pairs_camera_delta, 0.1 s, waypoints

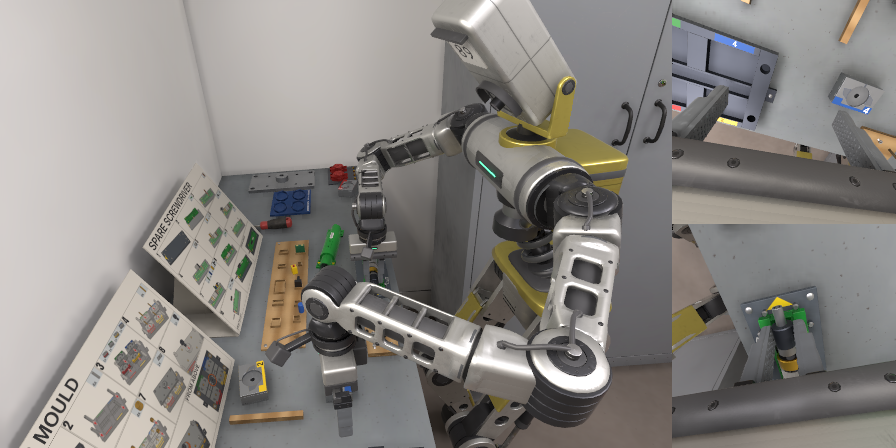R 95 135 1136, 7 85 52, -100 8 1, 21. L 5 271 717, 7 85 52, -14 -51 85, 110. Base. Camera 758, -7 -85 -52

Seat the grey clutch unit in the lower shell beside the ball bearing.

R: position x=+1 y=+5 z=+2 rotation rx=+0.4 ry=-0.3 rz=+0.2 grip=-4 | L: position x=+0 y=+0 z=+0 | base forward=+0 left=+0 turn_left=+0.0
